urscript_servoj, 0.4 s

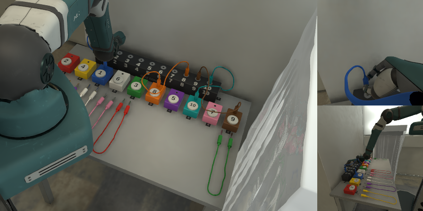R joints -45 93 66 -40 55, 535 520 825, 3 73 -69, 99 6 11, 1, tips 15 37 123, 21 60 125, 7 45 63. Torso joints 831. Base. Camera -12 -411 1653, 46 48 -75, 79 -60 9
servoj([-0.7791, 1.6202, 1.1460, -0.6948, 0.9598])
rq_move(253)
set_thumb([0.015, 0.037, 0.123])
set_index([0.021, 0.060, 0.125])
set_middle([0.007, 0.045, 0.063])
set_torso([0.831])
set_base([0.000, 0.000, 0.0000])

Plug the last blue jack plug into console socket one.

servoj([-0.7808, 1.6534, 1.1039, -0.6868, 0.9609])
rq_move(255)
set_thumb([0.018, 0.059, 0.114])
set_index([0.020, 0.037, 0.116])
set_base([0.000, 0.000, -0.0001])
